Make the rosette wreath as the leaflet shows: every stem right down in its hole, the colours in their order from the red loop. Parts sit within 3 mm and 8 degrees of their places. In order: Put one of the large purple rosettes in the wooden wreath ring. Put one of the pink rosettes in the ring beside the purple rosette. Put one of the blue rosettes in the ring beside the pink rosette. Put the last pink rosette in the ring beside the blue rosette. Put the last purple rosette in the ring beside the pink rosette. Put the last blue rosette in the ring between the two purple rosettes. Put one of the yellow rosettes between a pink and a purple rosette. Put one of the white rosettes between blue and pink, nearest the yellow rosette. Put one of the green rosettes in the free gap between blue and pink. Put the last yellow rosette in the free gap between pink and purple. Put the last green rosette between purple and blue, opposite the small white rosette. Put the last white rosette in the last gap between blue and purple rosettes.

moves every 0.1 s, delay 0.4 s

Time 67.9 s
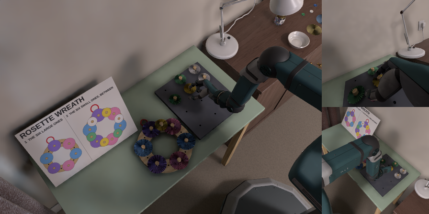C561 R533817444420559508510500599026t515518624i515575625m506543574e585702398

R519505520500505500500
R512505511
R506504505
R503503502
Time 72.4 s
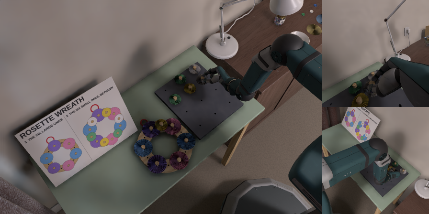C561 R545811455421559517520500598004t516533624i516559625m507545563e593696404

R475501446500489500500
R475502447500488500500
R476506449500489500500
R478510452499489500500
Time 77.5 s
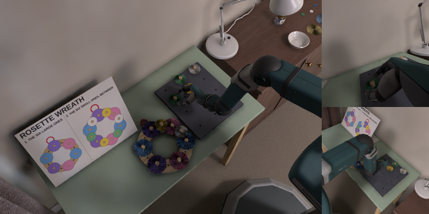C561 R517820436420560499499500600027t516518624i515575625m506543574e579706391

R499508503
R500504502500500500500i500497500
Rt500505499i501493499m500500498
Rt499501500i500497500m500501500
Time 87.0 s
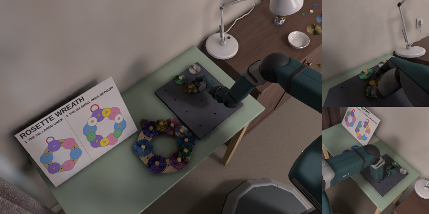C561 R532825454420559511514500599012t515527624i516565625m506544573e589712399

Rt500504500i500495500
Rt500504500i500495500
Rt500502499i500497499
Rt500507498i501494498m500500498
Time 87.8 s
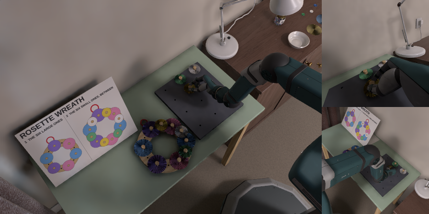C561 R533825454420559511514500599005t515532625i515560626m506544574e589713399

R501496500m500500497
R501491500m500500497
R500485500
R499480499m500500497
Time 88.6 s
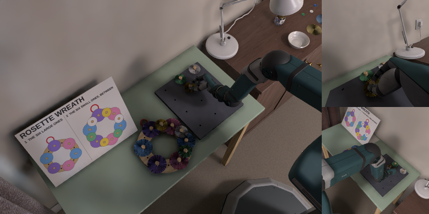C561 R533822454420559511514500599003t515533624i516559625m506544568e589709400

R486494456500493500500
R484498450500491500500
R483500446500491500500
R483500445500490500500
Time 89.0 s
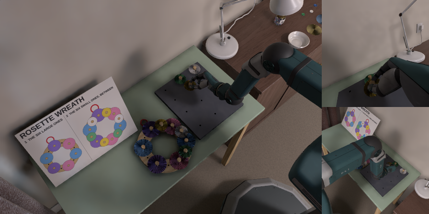C561 R531813449420559509511500599003t515533624i516559625m506544565e586699399

R483500445500490500500
R482500446500490501500
R482500446500489501500
R482500445500489500500
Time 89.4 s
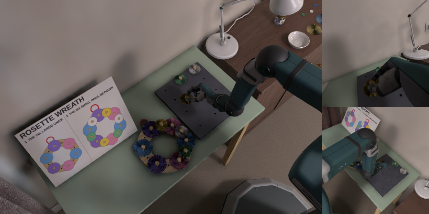C561 R526812429420560500500499600003t515533624i516559625m507544563e579696392

R483500445499489500500
R483500445499489500500
R483501445500488500500
R483502446500488500500
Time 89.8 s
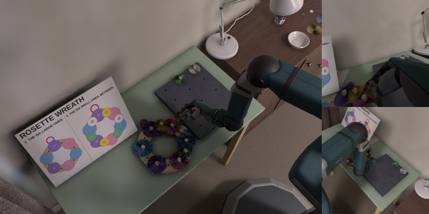C561 R519812407420559488485499599003t515533624i516559625m507544563e571695382

R484506448500489500500
R485510451500489500500
R488513461500491500500
R491514472500494500500
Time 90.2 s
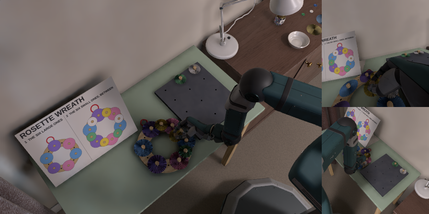C561 R512812384423559475469499595003t515533624i516559625m507544563e564695370

R495511484
R499508493499499500500
R500504497
R500502499500500500500
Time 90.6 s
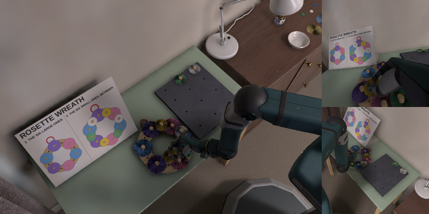C561 R507816364428560464455499589003t515533624i516559625m507544563e560699358

hold
hold
hold
R501501499
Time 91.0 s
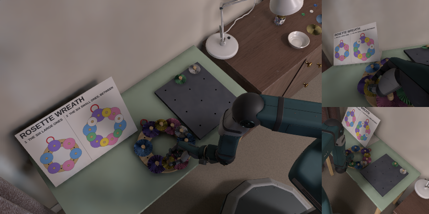C561 R505819360429559462452500588003t515533624i516559625m507544563e559703355

R501503499
R500504499
R500505500500500500500
R500506500
R501506500
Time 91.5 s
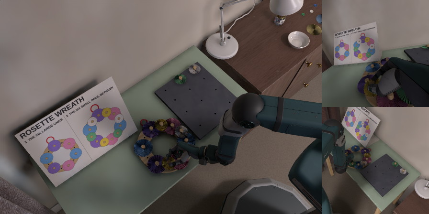C561 R505820360429559462452500588003t515533624i516559625m507544563e559703355

R501506500
R500505500
R500506500
R500506500
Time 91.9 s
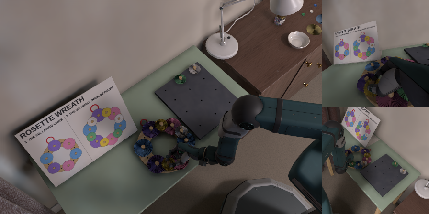C561 R505822360429559462452500588003t515533624i516559625m507544563e559705355

R500505501
R500502501t502512497m500501500
hold
hold
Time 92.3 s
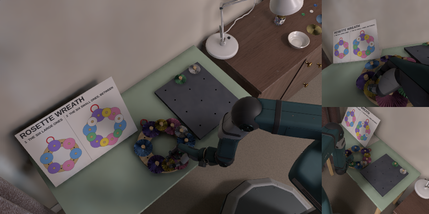C561 R505825360429559462452500588003t515533624i516559625m507544563e560708355

R500500500t501506498i501495498
R500499500t499500500i500499500m500499500
R500496500t500498500i500502500
R500492501t500496500i500504500
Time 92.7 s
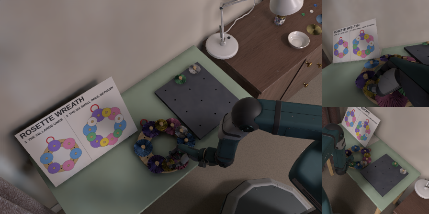C561 R505825360429559462452500588004t516533624i516559625m507545563e560709355

R501487505500501500500t500490500i500510500m500500502
R503485511500502500500t499486500i499515500m500499507
R504485522500505500500t499489500i499511500m500499509
R506488533500507500500
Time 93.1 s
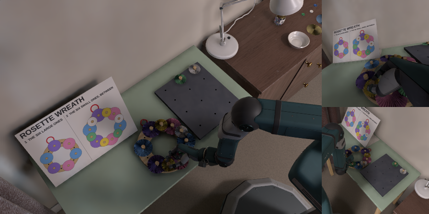C561 R505824360429559462452500588006t516532625i516561625m507544563e560708355

R508493543500509500500m500501505
R510497549500510501500
R510499552500511501500
R510500553500511500500
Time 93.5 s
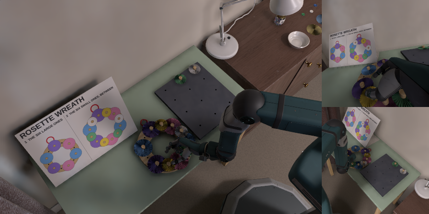C561 R507818366427559465457500590025t515519625i515575625m507543570e560702358

R511500554500511500500m500500501
R511500554500511500500
R511500554500510500500
R511500554500510500500
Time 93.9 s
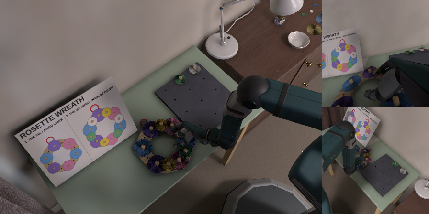C561 R510817387423559476470500595026t515518625i515575625m507544573e564701369

R511499554500510501500
R511499554500510501500
R512500554500509500500
R512500554500509500500
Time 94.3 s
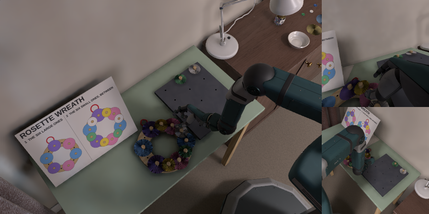C561 R514817409420559488485500599027t515518625i515575625m507544574e570701380

R511500554501508500500
R511500553501508500500
R511501551500508500500
R511501548500507500500
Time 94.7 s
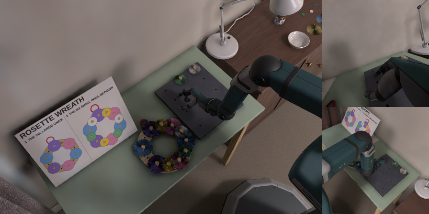C561 R518817431418558498498500600027t515518625i515575625m507544574e577703389

R509504538500505500500
R507505527500504500500
R505505516
R503504508
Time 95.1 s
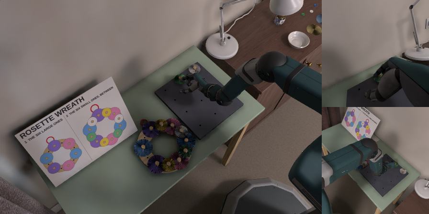C561 R521817453418557508509500600027t515518625i515575625m507544574e584707396

hold
hold
R501500500
hold
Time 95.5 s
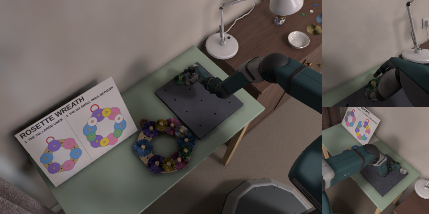C561 R524819463419557511514500599027t515518625i515575625m507544574e588712399

R500501501t500506500i500495500
R499503503500500500500
R497505507
R495508509t500505500i500495500
R496511509t500502500i500498500
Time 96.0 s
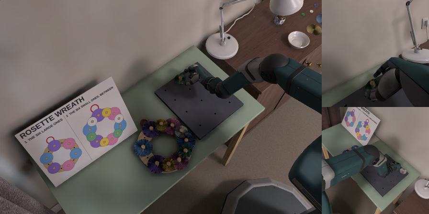C561 R524820463419557512514500599026t515518625i515575625m507544574e589713399

R497509506t500506499i500494499m500500498
R499507503t500502500i500498500m499500500
R501504501t500506499i500494499m500500499
Rt500501500i500499500m500500501
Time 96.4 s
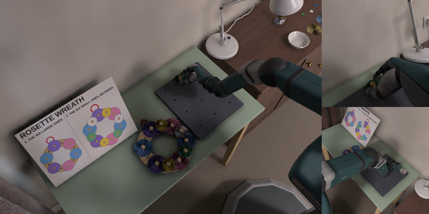C561 R522823466419557512514500599017t515525625i515569625m507544574e589717398

Rt500499500i500501500
R500500501500500500500
hold
R500500500
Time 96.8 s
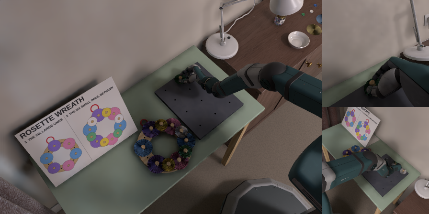C561 R522825467419558512515500599010t515529624i516565625m506544573e590722397

Rt500505500i500497500
hold
Ri500497500
Rt500504500i500497500
Rt500504500i500497500
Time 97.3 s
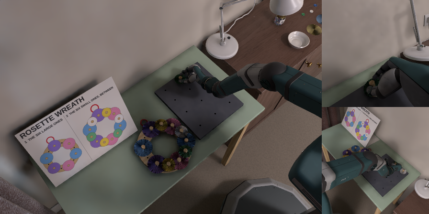C561 R522825468419558512515500599013t515527624i516566625m506544574e590722397

Rt500504500i500496500
Rt500500499i499500500
Rt500504499i500496499m500500499
Rt501509497i502491497m500500497
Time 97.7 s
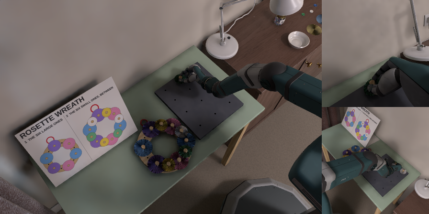C561 R522825468419558512515500599005t515533624i516563625m506544574e590722397

R500496500t501511497i502489497
R500491500m500500497
R500485500t501511497i501490497m500500497
R500481499m500500497
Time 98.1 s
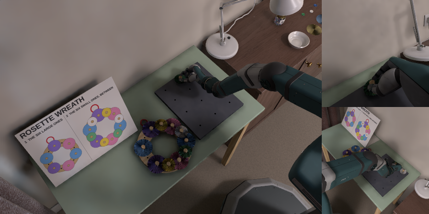C561 R522825468419558512515500599004t515534624i515562625m507544574e590722397

R498478495m500500497
R495478489500498500500
R491483478500497500500m500500497
R487488468500495500500
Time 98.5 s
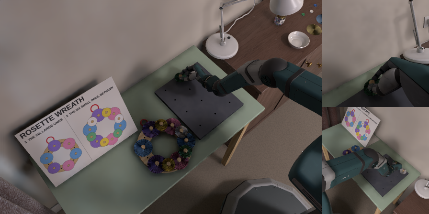C561 R522821468419557512515500599002t515535624i516561625m507544570e590718398

R483494459500493500500
R480498453500492500500m500500497
R479501450500492500500
R479500449500491500500
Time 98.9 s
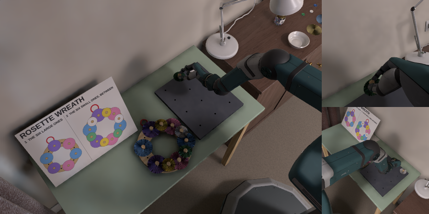C561 R520813461419557509511500599002t515535624i516561625m507544567e587707398

R479500449500491500500
R479500449500491500500
R479500449500491501500
R479500448500491500500
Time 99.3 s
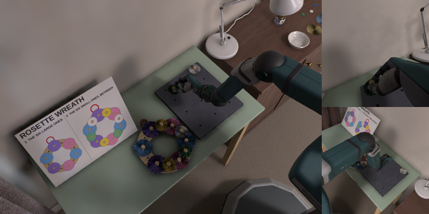C561 R512812442418558500500500600002t515535624i516561625m507544564e580702393

R479500448500490500500
R478500448500490500500
R479500449499490500500
R479500449499490500500
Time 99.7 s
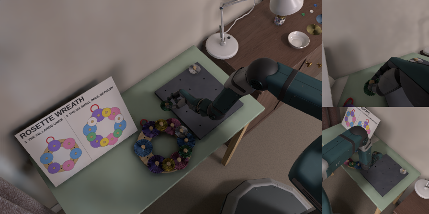C561 R504812420419557490487499599002t515535624i516561625m507544563e573700384

R479501448500490500500
R480502449500490500500
R481506451500491500500
R482510455500491500500
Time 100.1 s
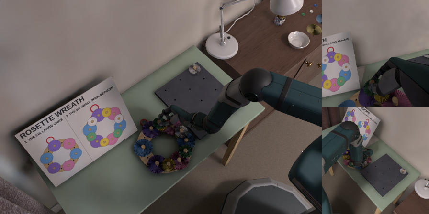C561 R495812399421558478473500596002t515535624i516561625m507544563e566699374

R486513464500493500500
R490513474500495500500
R494511485
R497508493
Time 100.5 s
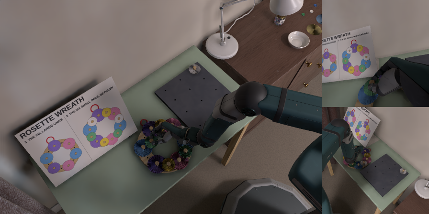C561 R487814378425558468460500592002t515535624i516561625m507544563e562700363

R499504498
R501501499500500500500
R501500500
hold
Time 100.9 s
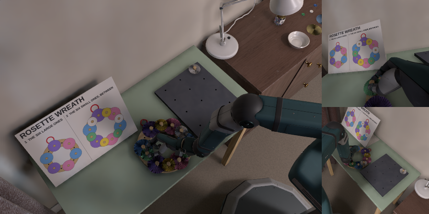C561 R483819369427558463454500589002t515535624i516561625m507544563e560706357

hold
R500502500
R500503500
R501505500
R500505500
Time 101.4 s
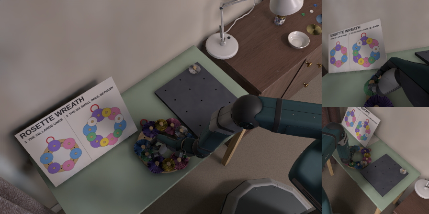C561 R483819368427558463454500589002t515535624i516561625m507544563e560707357

R500506500
R500506500
R501506500
R501505500
